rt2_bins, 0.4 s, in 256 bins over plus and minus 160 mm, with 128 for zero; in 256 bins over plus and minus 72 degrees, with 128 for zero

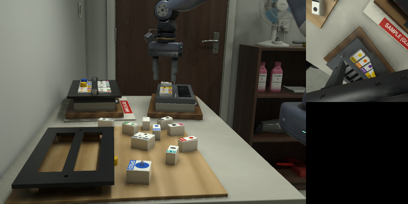R 507 -255 138, 0 0 -100, 85 -53 0, 56. Base. Camera 664 823 308, -11 -97 -23, -99 10 2

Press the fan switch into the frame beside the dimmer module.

0 147 213 124 128 128 81 126 128 128 128
